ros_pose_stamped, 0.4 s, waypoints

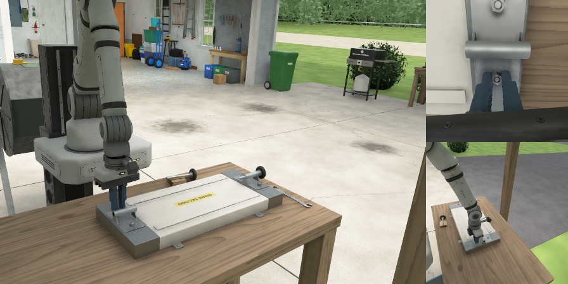R 425 -86 65, 0 0 -100, 4 -100 0, 12. Base. Camera 1263 -531 563, -69 65 -31, 67 74 6
pose: {position: {x: 0.4245, y: -0.0859, z: 0.0648}, orientation: {x: -1.000, y: -0.019, z: -0.001, w: 0.001}}
gripper: {position: 0.0119}
base: {forward: 0.0000, left: 0.0000, turn_left: 0.000}

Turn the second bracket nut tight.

pose: {position: {x: 0.4240, y: -0.0861, z: 0.0655}, orientation: {x: -0.999, y: -0.037, z: -0.001, w: 0.001}}
gripper: {position: 0.0269}
base: {forward: -0.0006, left: 0.0000, turn_left: 0.000}
